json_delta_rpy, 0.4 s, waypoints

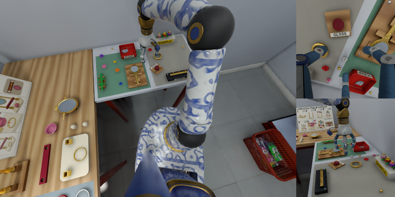R 509 231 73, 0 -1 -100, -23 97 -1, 92, tips 0 -56 147, 46 27 147, -46 27 147. Camera -2 159 579, 39 5 -92, 13 -99 0

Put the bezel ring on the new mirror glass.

{"arm": {"position": {"x": 41.8, "y": -41.1, "z": 0.6}, "rotation": {"roll": 0.4, "pitch": 0.6, "yaw": 45.7}, "grip": 0.63, "thumb": {"thumb_x": 0.0, "thumb_y": 3.4, "thumb_z": 0.0}, "index": {"index_x": -1.0, "index_y": -1.0, "index_z": 0.0}, "middle": {"middle_x": 1.0, "middle_y": -1.0, "middle_z": 0.0}}}
